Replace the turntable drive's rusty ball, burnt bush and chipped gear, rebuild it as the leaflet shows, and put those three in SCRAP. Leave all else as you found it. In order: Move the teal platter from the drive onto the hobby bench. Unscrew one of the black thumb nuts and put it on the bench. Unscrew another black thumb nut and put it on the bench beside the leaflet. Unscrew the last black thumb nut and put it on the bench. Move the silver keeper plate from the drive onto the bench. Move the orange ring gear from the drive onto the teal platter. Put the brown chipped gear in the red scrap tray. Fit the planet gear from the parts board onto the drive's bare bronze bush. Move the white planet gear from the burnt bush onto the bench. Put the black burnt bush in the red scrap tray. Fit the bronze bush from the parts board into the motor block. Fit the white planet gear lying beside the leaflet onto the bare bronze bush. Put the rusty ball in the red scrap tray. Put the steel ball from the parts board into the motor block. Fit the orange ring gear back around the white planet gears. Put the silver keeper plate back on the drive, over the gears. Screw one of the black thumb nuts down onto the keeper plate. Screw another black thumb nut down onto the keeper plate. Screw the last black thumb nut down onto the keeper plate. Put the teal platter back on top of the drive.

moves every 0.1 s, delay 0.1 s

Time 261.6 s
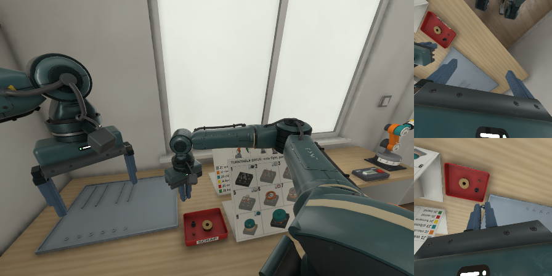C524 R488599349499600501416500446011e566541342 L447559310500600500426500433110e406520249

R547486492499518499500
R533499494499512499500
R517504497499506499500
R506503499
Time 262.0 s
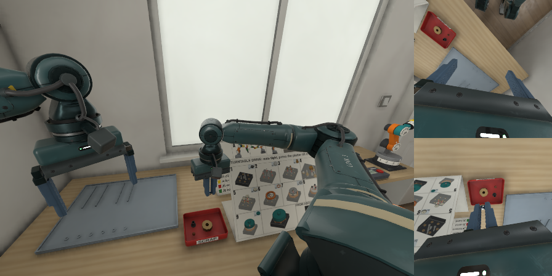C524 R504594346499600500406500465011e578543337 L447559310500600500426500433110e406520249

hold
hold
hold
B499498499
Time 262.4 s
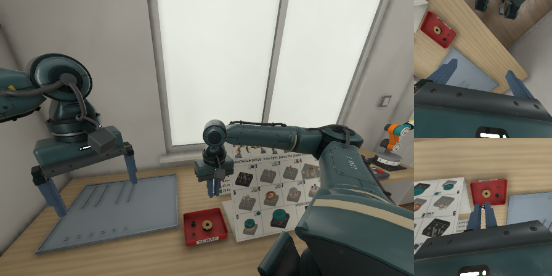C524 R505594346500600500406500467011e580544336 L447559310500600500426500433110e406520249

B498495498
B496491496
B494487495
B492484493
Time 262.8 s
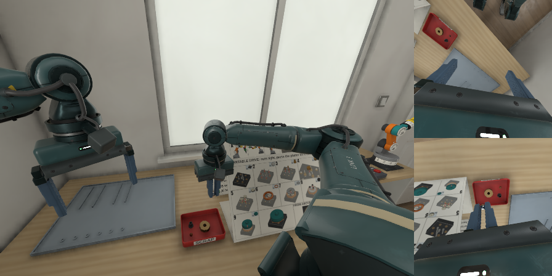C524 R505594346500600500406500467011e580544336 L448559310500600500426500433110e407520249

B491481492
B490477491
B488474490
B487471488
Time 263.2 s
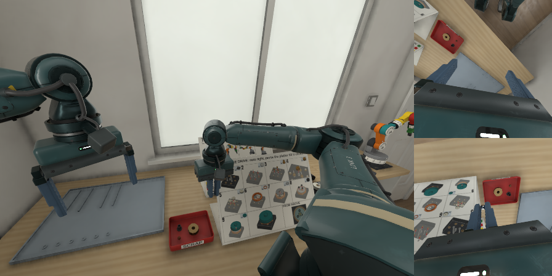C524 R505594346500600500406500467011e578544336 L448559310500600500426500433110e405520248

B486469487
B485467486
B483465485
B482463484
